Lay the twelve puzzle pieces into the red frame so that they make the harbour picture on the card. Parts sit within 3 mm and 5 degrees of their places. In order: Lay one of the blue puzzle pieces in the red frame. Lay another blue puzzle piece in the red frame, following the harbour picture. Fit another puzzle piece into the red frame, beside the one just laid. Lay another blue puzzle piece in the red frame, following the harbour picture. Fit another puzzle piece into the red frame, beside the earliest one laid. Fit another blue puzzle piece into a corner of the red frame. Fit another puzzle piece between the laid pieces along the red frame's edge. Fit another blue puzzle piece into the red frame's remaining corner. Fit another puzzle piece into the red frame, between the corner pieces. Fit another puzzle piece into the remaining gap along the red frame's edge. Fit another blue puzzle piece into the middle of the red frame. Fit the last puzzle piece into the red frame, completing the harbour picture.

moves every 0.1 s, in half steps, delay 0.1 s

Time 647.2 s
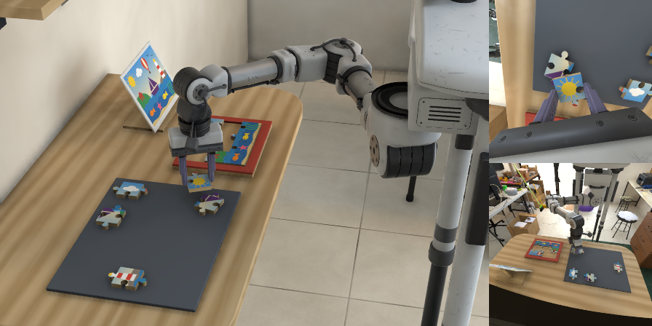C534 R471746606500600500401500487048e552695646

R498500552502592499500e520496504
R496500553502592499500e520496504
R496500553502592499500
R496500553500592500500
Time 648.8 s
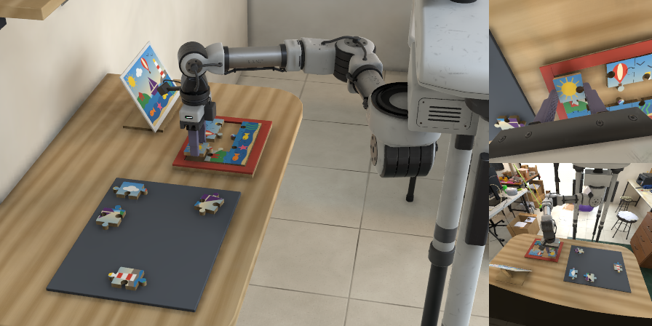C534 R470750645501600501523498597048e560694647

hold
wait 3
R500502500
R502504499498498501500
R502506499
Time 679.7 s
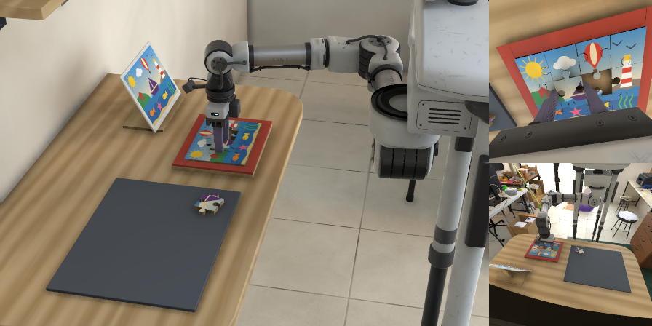C534 R484753655501600501521499598048e574694648

R500500500500500500500
hold
hold
hold
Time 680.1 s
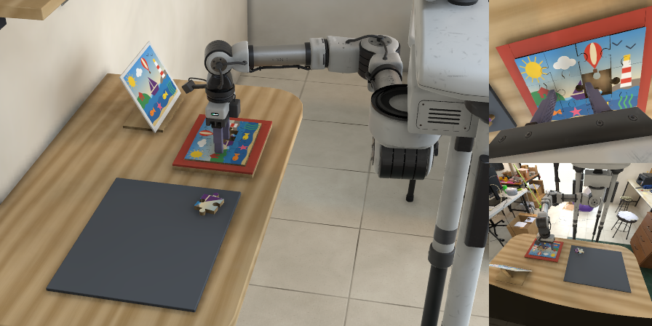C534 R484753655501600501522499598055e574694648

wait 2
R500484500
R499470494500498500500
R497466466500488500500
R493472433500472500504
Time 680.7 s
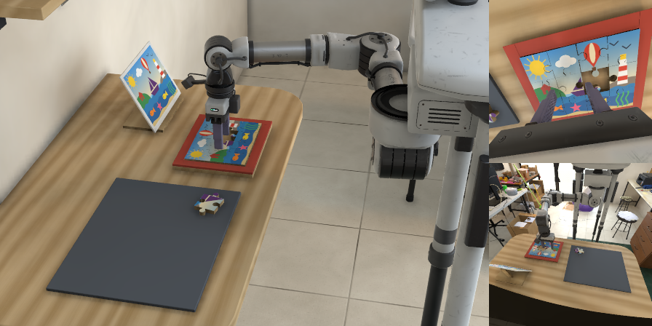C534 R484749654501600501520499598055e574693648

R489482410500448500500
R488492400498428501500
R489498397498418501500
R489500397498416501500
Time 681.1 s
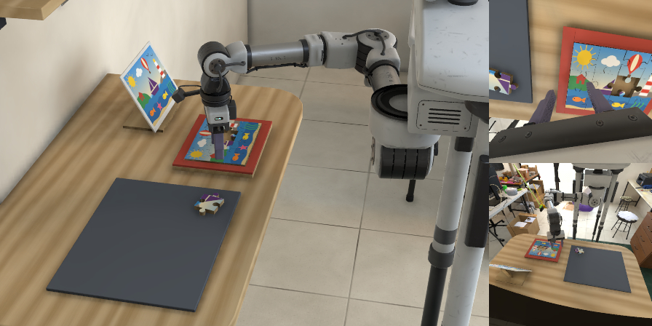C534 R481746635500600501479499598059e571690648

R489502397498414501500
R490502399498416501500
R490502403500424500500
R490502414500434500500
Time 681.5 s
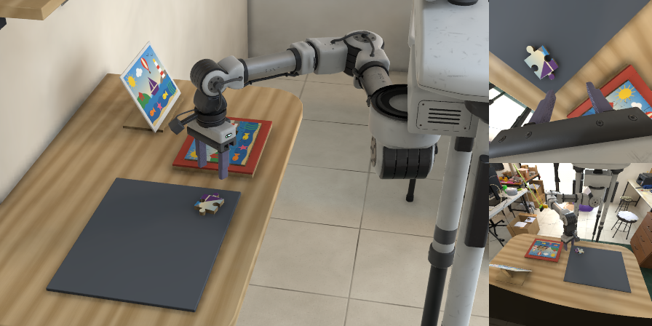C534 R479747613500600500426499567059e564691648

R492504431500456500500e457510494
R493504448497478499500
R496506464497492499500
R499506478
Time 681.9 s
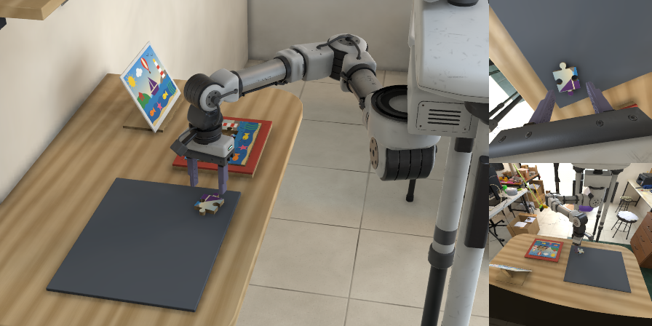C534 R477747599500600500410500543059e555693646

R499508489500500500500
R498508496
R500506500
hold
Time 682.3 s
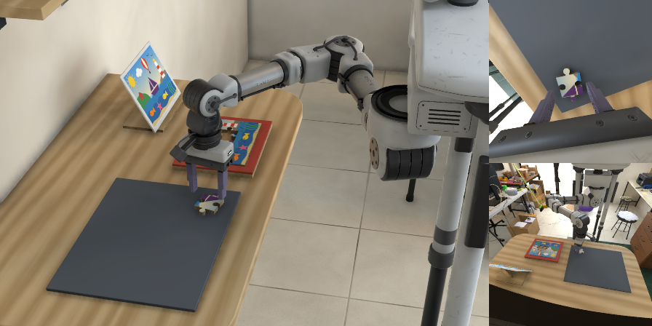C534 R477749597500600500410500543059e553693646

hold
hold
hold
R500512500
R500522500
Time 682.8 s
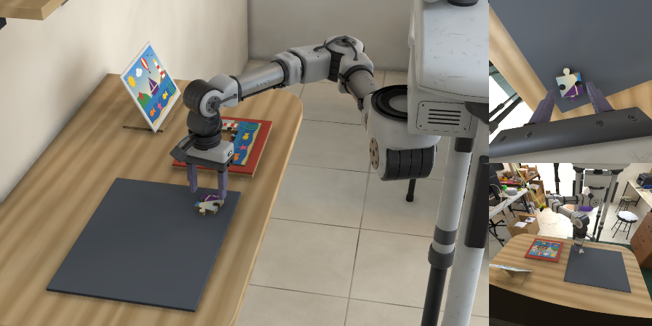C534 R477749597500600500410500543059e553693646

R502526499
R500522500
R500516500
R500512500
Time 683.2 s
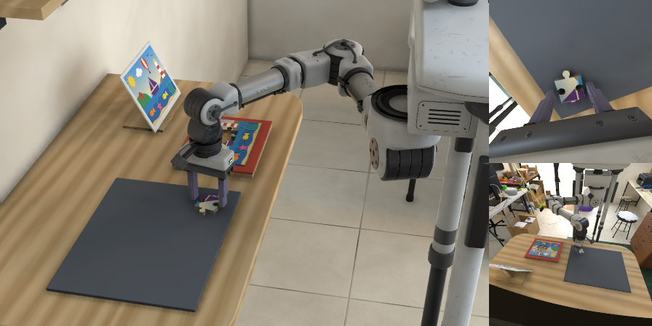C534 R477754597500600500410500543059e553696646

hold
hold
R500500500501500502460
R500500500501500502460
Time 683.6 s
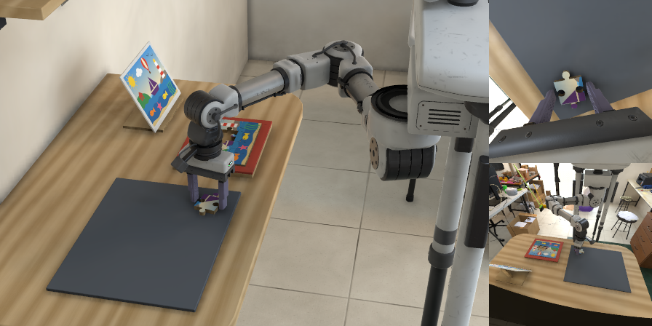C534 R477755597500600500410500543059e553696646

R500500500500500500460
hold
hold
R500500500500500500490
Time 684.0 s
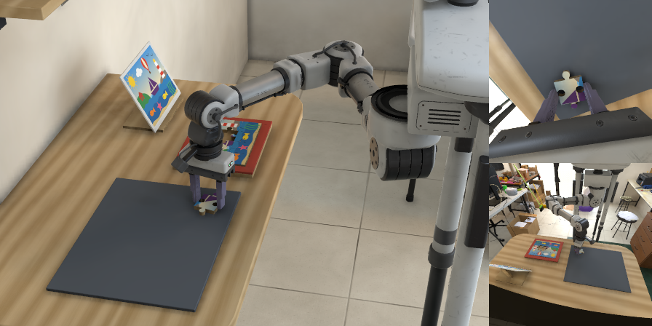C534 R477755597500600500410500543048e553696646

R500500500500500500490
R500500500500500500490
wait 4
R500482500
R502464508500504500500
R504458538500518500500
R508462565500536500500
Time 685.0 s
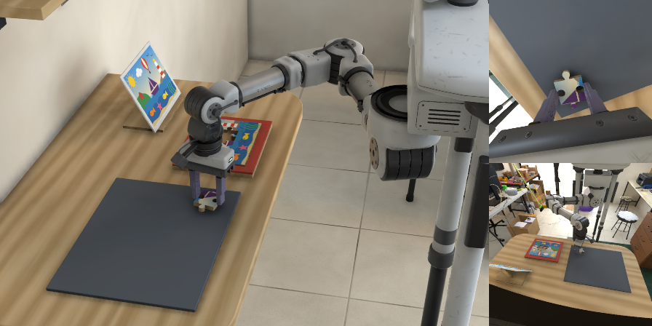C534 R477752597500600500410500544048e554694646

R508476574500560500500
R510488568499580498500
R508496565499590498500
R507498563500592500500
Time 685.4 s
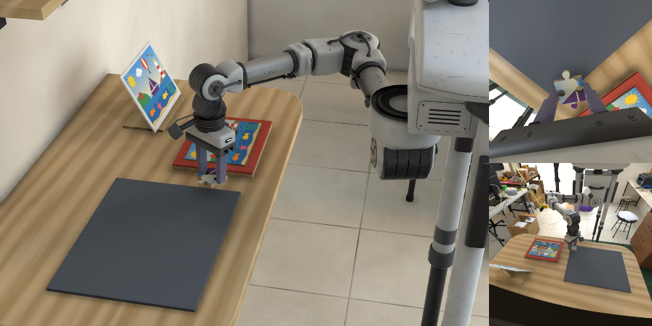C534 R479746611500600500435500576048e562691647

R507500561500592500500
R507500561500592500500e522498501
R508500560500592500500
R508500560500590500500
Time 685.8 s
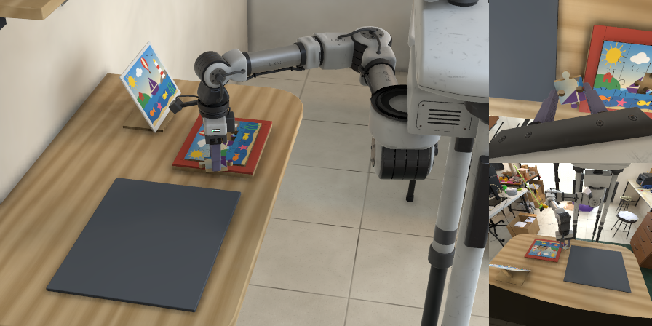C534 R481746625499600500498500600048e569689648

R509500562500590500500
R507500561500592500500
R507500561500592500500
R507500561499592498500
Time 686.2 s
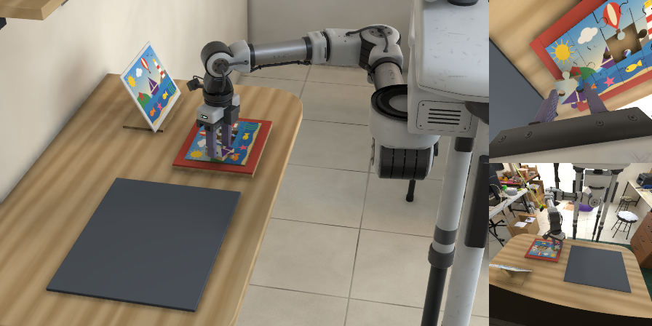C534 R483746638499600500561500579048e574688648

R507500563501592497500
R507500563502590499500e506498499
R509502562502588499500
R509504562500580500500
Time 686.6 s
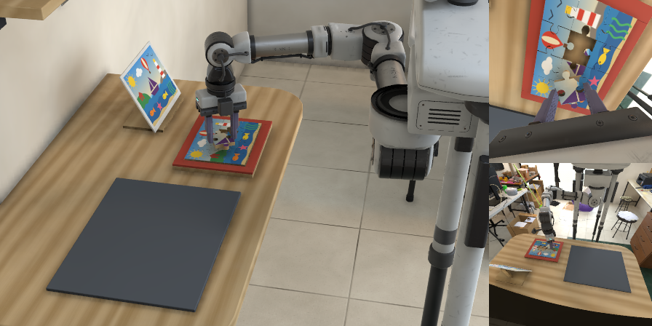C534 R484746651500600501597500524048e575686647

R507506563500558500500
R507508557500534500500
R504512542502516499500
R503512525
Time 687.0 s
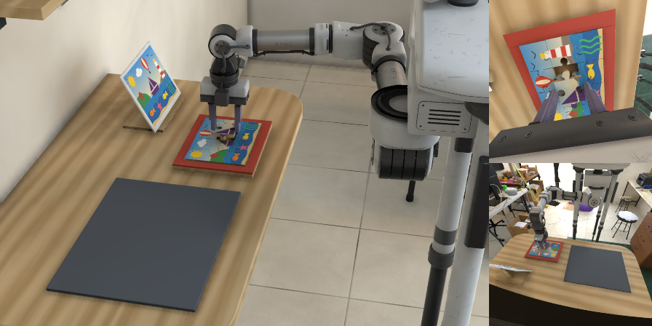C534 R486747664500600501598500480048e575686647

R501512511
R499510503
R500506500
hold
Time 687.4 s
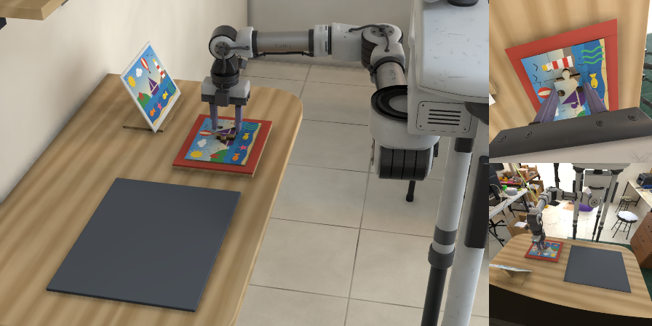C534 R486749667500600502597500478048e575687648

hold
hold
hold
R500504500
R500508500
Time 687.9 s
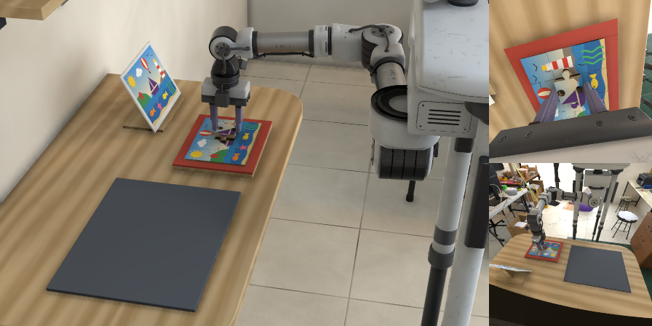C534 R486750667500600502597500478048e575688648

R498508501
R498508501
R500508500
R502508499
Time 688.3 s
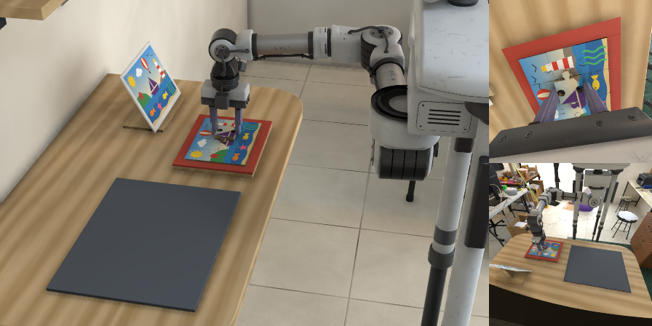C534 R486752667500600502597500478048e575688648

R500508500
R500508500
hold
hold
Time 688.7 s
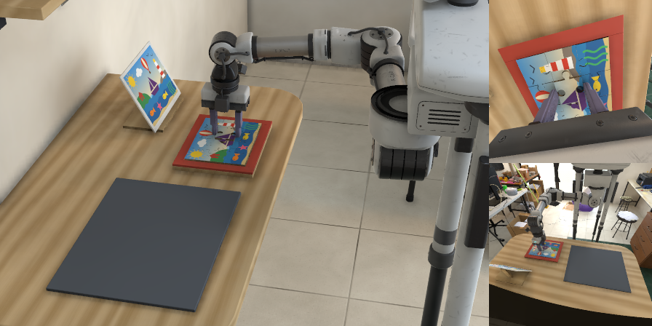C534 R486753667500600502597500478048e575689648

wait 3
R500500500500500500510
R500500500500500500507
hold
hold
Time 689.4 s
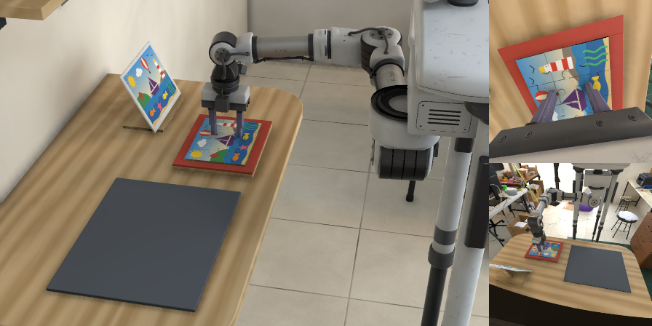C534 R486753667500600502597500478058e575689648

hold
hold
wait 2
R500484500
R500464500501500502500
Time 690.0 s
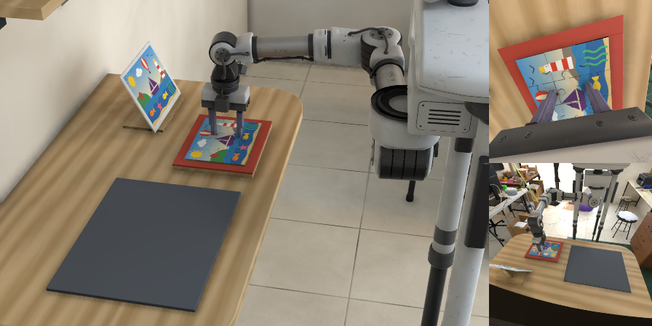C534 R486753667500600502597500478055e575689648

R499448503508500507500
R495440504518500514540
R494442507526500523540
R493446508533500529540
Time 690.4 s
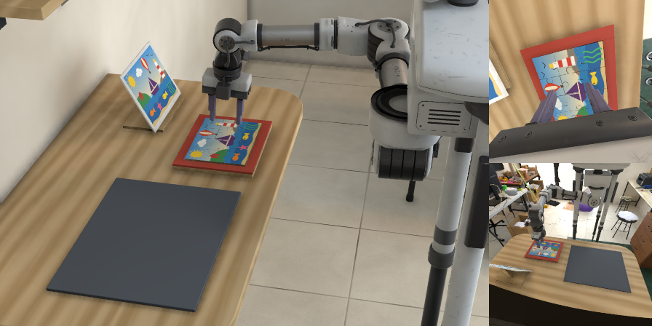C534 R486742668493599511597509478056e578684647

R494448510533500529540
R493448508535502528532
R494452507534502526500
R494454507531500523500
